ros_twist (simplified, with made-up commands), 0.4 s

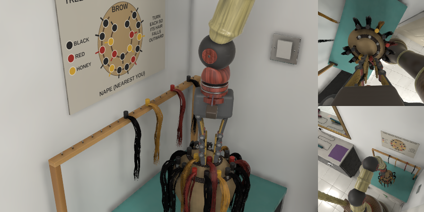R 484 108 1009, 0 0 -100, -80 -60 0, 17. Base. Camera 15 746 1543, 64 -62 -45, -70 -72 0

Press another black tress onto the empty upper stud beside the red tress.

twist: {linear: {x: 0.020, y: 0.005, z: 0.056}, angular: {x: 0.00, y: 0.00, z: 0.02}}
gripper: {position: 0.017}
cmd_vel: {linear: {x: 0.000, y: 0.000}, angular: {z: 0.000}}
